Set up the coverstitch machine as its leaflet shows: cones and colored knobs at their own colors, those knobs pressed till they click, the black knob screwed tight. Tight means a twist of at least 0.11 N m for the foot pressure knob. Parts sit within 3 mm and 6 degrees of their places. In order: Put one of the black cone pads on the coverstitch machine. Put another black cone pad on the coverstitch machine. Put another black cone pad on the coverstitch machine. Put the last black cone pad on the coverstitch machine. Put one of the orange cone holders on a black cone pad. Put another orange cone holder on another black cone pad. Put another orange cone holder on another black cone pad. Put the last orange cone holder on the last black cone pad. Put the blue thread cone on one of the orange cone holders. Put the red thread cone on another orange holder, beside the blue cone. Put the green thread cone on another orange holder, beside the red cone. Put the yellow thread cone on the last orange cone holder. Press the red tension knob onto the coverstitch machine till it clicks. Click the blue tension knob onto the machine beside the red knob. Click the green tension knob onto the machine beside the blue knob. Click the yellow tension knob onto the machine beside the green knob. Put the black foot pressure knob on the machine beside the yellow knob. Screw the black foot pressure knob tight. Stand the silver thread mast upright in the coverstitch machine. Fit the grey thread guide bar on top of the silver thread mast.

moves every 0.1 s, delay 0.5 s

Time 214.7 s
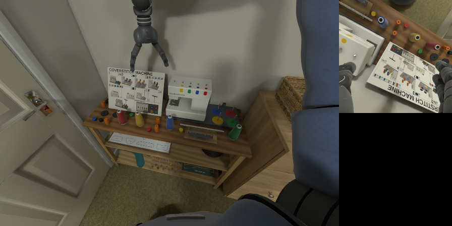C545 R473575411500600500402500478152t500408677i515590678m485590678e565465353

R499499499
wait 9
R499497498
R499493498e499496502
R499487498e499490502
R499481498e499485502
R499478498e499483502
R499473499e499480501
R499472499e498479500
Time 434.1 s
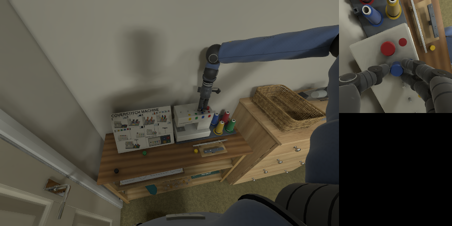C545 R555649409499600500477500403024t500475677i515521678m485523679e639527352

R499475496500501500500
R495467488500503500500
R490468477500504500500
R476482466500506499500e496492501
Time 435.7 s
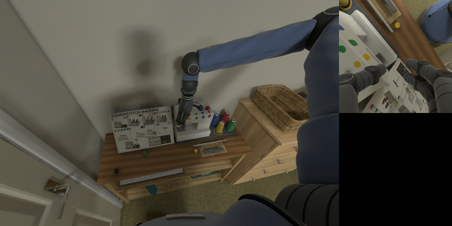C545 R520648375500600501447501415035t500470677i515528678m485528678e619525364

R449538491500513501500e448535513
R453543493501512501500e452537510
R457547495501511501500
R463549497500509501500
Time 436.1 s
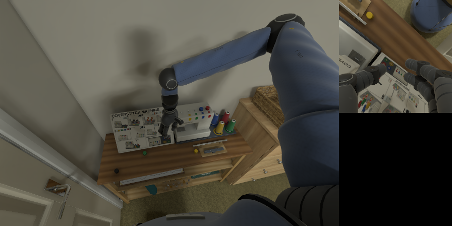C545 R494661362501600501428501430035t500470677i515528678m485528678e587535379

R468548499500508501500
R475542500501506501500e475533499
R480536500501504501500
R485527501501502501500
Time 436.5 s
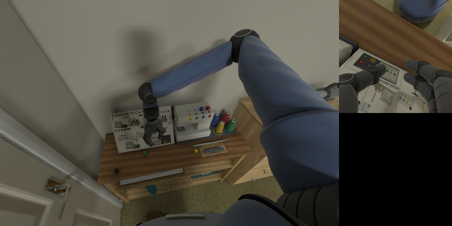C545 R473678359501600500417501445035t500470677i515528678m485528678e564550383

R489520500
R494511499
hold
hold
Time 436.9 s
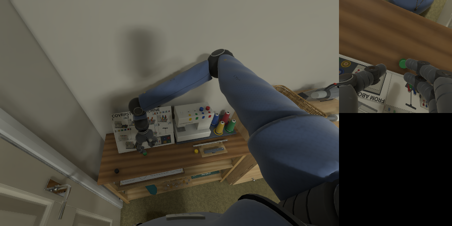C545 R460698358501600499411500454035t500470677i515528678m485528678e551564383

hold
R499499499
R499500499
R498506499
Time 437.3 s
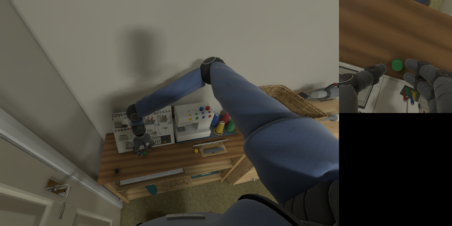C545 R457705358500600500411500455035t500470677i515528678m485528678e548569382

R497512499
R497514499
R498511499
R500506498
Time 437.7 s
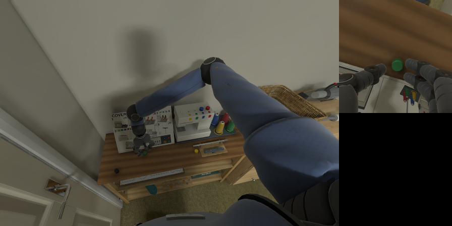C545 R456705358500600500411500455035t500470677i515528678m485528678e548569382

R500502498
hold
hold
Rt500503500i500497500m500496500
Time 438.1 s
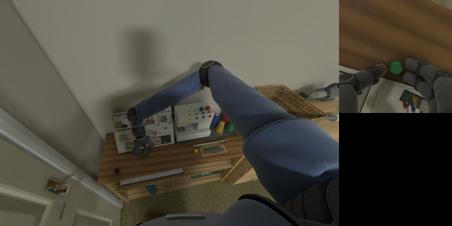C545 R456711359500600500411500455035t500470677i515528678m485528678e547573382

Rt500505500i500495500m500494500
Rt500505500i500495500m500494500
Rt500505500i500495500m500494500
Rt500505500i500495500m500494500
Rt500505500i500495500m500494500
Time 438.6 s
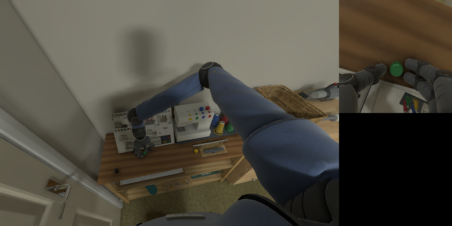C545 R456712358500600500411500455035t500470677i515528678m485528678e547574382

Rt500499500i500495500m500499499
Rt500501500i500499500m500497499
Rt500507498i500497499m500494498
Rt500513495i500494497m500490497
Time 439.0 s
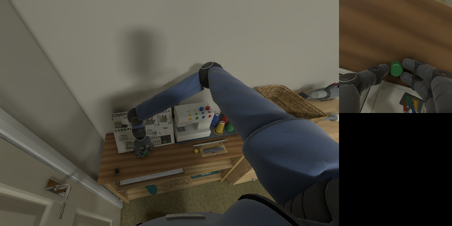C545 R456712358500600500411500455021t500477677i515521678m485520679e547574382

Ri500493497m500491497
Rt500511496i500493497m500490497
R499498499
R500492499e499493501
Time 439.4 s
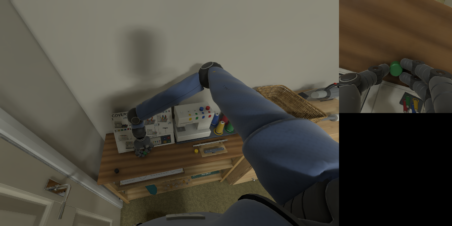C545 R456712358500600500411500455020t500477677i515519678m485519678e547574382

R500484499
R504474499500499500500
R510465499500498500500
R517455499500495499500i500492497
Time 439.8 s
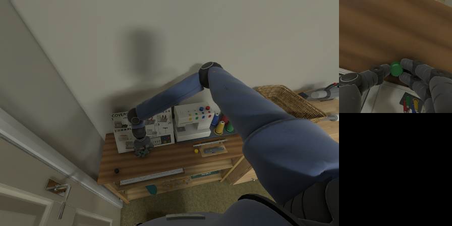C545 R456712358500600500411500455017t500479676i515519678m485519679e547574382

R521447500500492499500t500512496i500491497m500489496e525459503
R524443499500491499500t500514495i500490497m500487496e528455502
R525442499500490499500m500487495e531456499
R529444501499488499500e535458496
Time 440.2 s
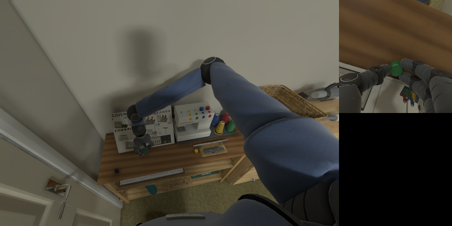C545 R458702358499600500411500454017t500479676i515519678m485518679e551566383

R534446503499487499500e541459493
R540449506499487499500e548461490
R546457509499486499500e555468487
R550465514500486499500e559474484
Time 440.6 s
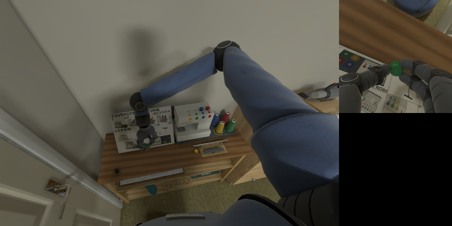C545 R468678358499600501418500443016t500479676i515519678m485518679e562548383

R553472518500486499500e561481481
R553477524499486499500e560486478
R552478528499486499500e556488476
R551481532500487499500e553490475
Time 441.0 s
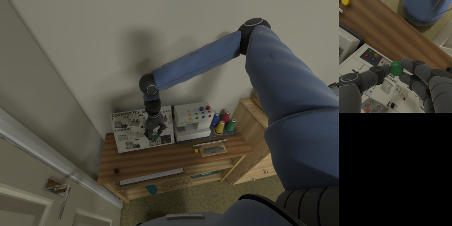C545 R482659360499600500429500430016t500479676i515519678m485518678e576534381

R550482534500487499500e548492475
R548484536500487499500e542494476
R546485538501488499500e536497478
R543489538501490499500e530499481
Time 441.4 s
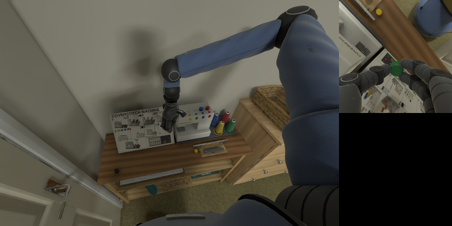C545 R504649369499600500445499416016t500479676i515519678m485518678e602526373

R539493537501492499500e521501486
R530499534501494499500e513503492
R521504531501495499500
R512508524501497499500
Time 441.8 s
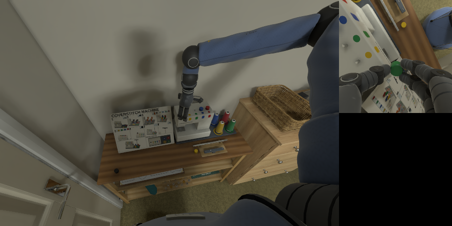C545 R528641387499600499464499407016t500479676i515519678m485518678e626521360

R505509517501498499500
R501505509
hold
R499499498
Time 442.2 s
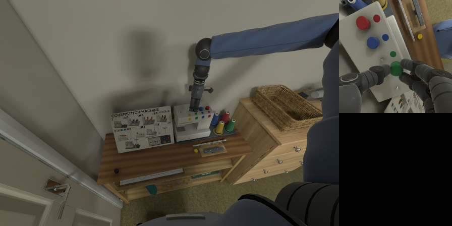C545 R542641402499600499474499403016t500479676i515519678m485518678e632522355

hold
hold
hold
R499499499
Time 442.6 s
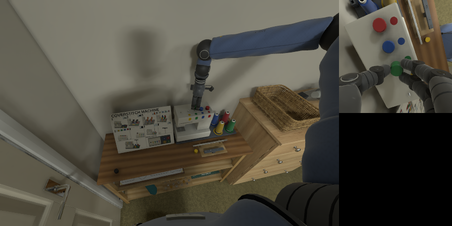C545 R544644407500600499476500403016t500479676i515519678m485518678e632523356

R499500500498500501500
R499501500497500502500
R499503499
R499504498
R499503498
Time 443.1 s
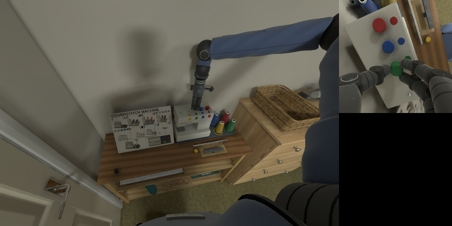C545 R543644407500600500476500403016t500479676i515519678m485518678e632523356

R499503499
R499504499
R499503499
hold
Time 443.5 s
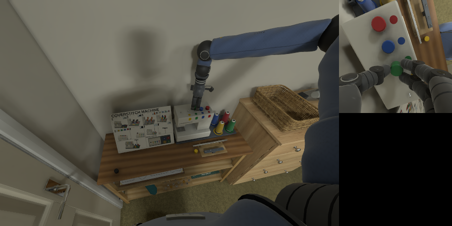C545 R543645407498600497476497403016t500479676i515519678m485518678e632524357

hold
hold
R499500498t500517493i500487495m500485494
R499502498t500526488i500480492m500478491
